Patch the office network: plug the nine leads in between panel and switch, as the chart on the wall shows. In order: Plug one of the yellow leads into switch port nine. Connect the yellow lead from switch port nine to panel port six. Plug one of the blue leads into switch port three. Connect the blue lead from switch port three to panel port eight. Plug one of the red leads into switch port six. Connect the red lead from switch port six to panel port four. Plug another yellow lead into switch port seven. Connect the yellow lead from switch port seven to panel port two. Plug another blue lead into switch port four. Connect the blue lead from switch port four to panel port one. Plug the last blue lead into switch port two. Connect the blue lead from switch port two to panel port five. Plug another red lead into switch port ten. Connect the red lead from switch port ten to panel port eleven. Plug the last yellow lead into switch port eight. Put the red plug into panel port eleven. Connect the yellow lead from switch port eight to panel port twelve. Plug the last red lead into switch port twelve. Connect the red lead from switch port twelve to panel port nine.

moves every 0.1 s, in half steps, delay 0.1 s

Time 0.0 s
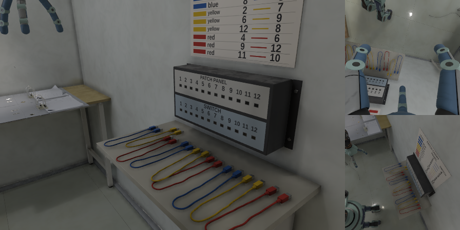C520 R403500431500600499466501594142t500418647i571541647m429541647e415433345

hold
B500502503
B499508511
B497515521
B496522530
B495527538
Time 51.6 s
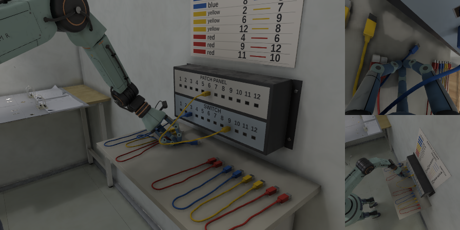C520 R500600459570571491524465410004t500490646i509505647m491505647e434489412

Rt500490502i505503500
R498504501t500491502
hold
Rt500497501i498499499m503498499
Rt500504499i490495496m509495496
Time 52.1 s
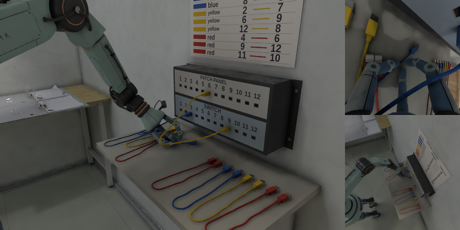C520 R500600459570571491524465410017t500484645i516509647m487508647e433489412

Rt500510496i484491492m515491491
Rt500513494i482490489m517490489
Rt500509496i489493493m511494493
Rt500504498i493497496m507497496
Rt500498502i501501501m500502501
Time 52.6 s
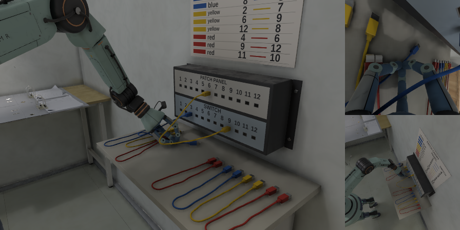C520 R500601459570571490524464410000t500491643i507503642m495501642e433490413

Rt500496502i502502502m498503502
Rt500497502
Ri500501501m500501501
hold
hold
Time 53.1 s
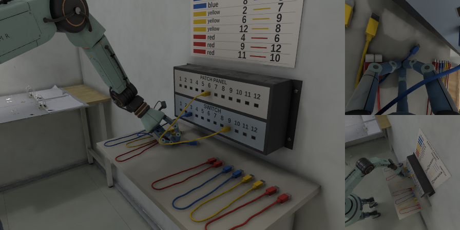C520 R500600459570571490524464410003t500489645i509505645m493504645e433489413

Rt500504498i494496497m506496496
R500502500t500510495i487493492m513493491
R500504500t500510495i487493492m513493491
Rm512494493
hold
R500502500t500506497i490495494m511495494
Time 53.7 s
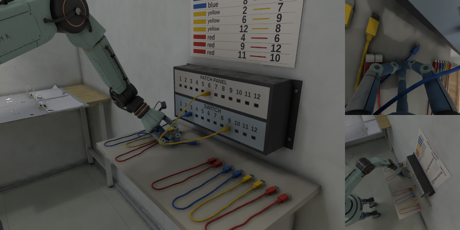C520 R500601459570571491524464410000t500492643i506503644m495502644e433490413

hold
R500504500t500507496i488494493m512494492
Rt500510495i486493491m515492490
Rt500511494i484491489m517491488
R500502500t500513493i481490487m519490486
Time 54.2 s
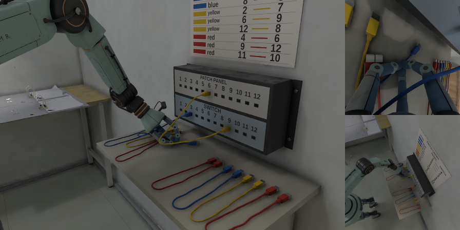C520 R500601459570571491524465410000t500493644i506503644m495502644e433490413

Rt500514491i480489485m521489484
R497502487499490498500t500516490i478488483m522488482
R494504474499478498500t500515491i479489484m521488483
R493502465500474500500t500514491i480489485m521489484
R491502463500474500500t500514492m520489485
R491502463500472500500t500513492i481490486
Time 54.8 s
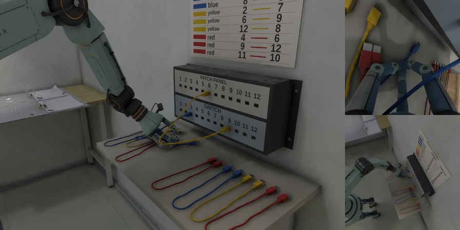C520 R499601455571571500535464413000t500493644i506503644m495502644e434485410

R491502464499472502500
R493502463498472501500
R493504465498474499500i482490487m519489486
R493504465500474500500
R493502465500474500500
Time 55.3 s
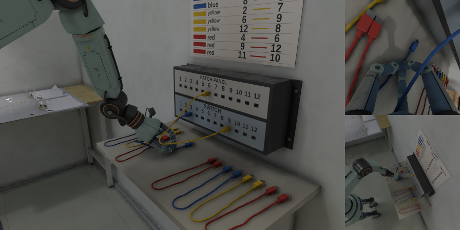C520 R496601445569571517556464425000t500493644i506503644m495502644e438477403

R493502463500474500500
R495502465500474500500t500512493m519490486
R496500476499482502500t500509495i487493491m514492490
R498498491t500500499i497499498m503499498
Rt500493502i506504502m494504502
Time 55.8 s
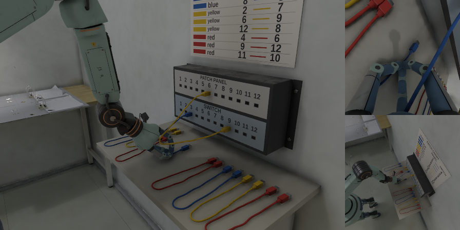C520 R495601437563571532571464439000t500493644i506503644m495502644e442472397

R500498500t500492503i507505503m492505503
Rt500492503m493504502
Rt500493503
Rt500493503m497502501
Rt500493503
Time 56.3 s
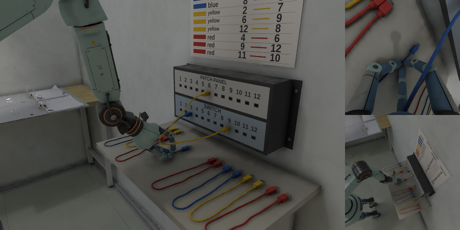C520 R495600437563571532571464440011t500488645i513507647m489507646e442472396

Rm497501501
Rt500492504
R500500500t500487504i504502500m493503501
R497492497t500479503i509505500m487507501
R493484494t500478502m487507500
R486466492t500482501m494503500
R478446490t500491500m500500499
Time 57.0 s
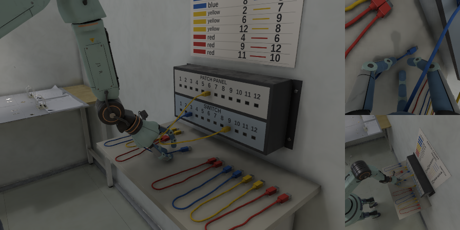C520 R494598437562571532572465440034t500472648i519511647m478512647e442470395

R469428486t500506499
R465420485t500510499m502499500
R467424485t500510499
R471436486
R483460494t500503499
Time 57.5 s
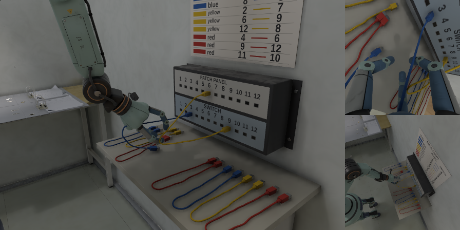C520 R487580434562571532572465440036t500472647i522513647m478513647e432454386

hold
hold
hold
hold
R501500498497500503500t500494500i505503500m495503500
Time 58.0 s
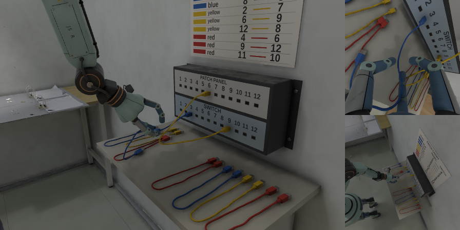C520 R485575433562571532572464440034t500475646i522513647m478512647e429450383

R501502498496500507500t500482500i515509500m485509500
R501502496496500509500t500478500i519511500m481511500
R499502496496500509500t500483500
R499502498496500509500
R501502498496500509500
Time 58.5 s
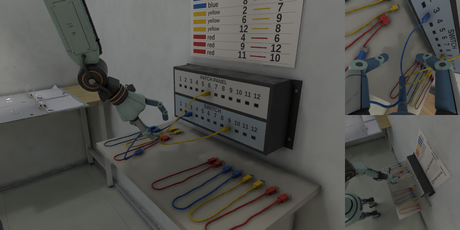C520 R485576432558576530574467441072t500455647i538522647m462522647e429449382

R501500498496500509500
R499500496496500509500
R499502496494500509500
R501502496494500509500
R501502496496500509500
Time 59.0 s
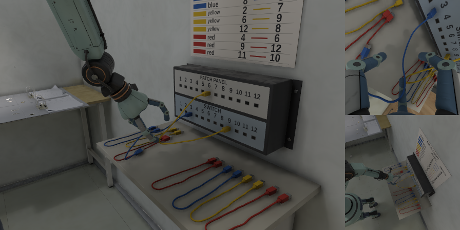C520 R484576431552582526576470443079t500452647i541524647m459524647e429448380

R499502496496500509500
R499502498496500509500
R499502498495500511500
R499502496495500511500
R499502498496500509500
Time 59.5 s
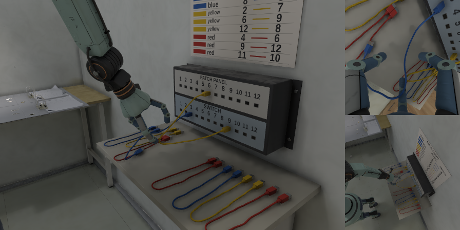C520 R484577430544587523579475444079t500452647i541524647m459524647e430448379

hold
hold
hold
R501500498496500507500t500494500i505503500m495503500
R500498500493500513500t500485500i513508500m487508500
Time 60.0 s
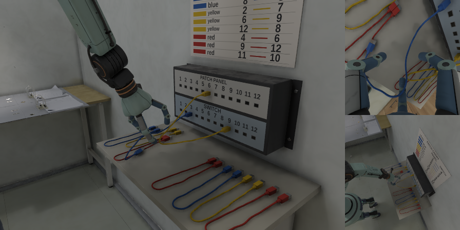C520 R483577430540589521580477444079t500452647i541524647m459524647e430448379

R499498502492500516500i513507500
R498498501491500518500
R497496503491500520500
R497494503491500520500
R495494503490500516500
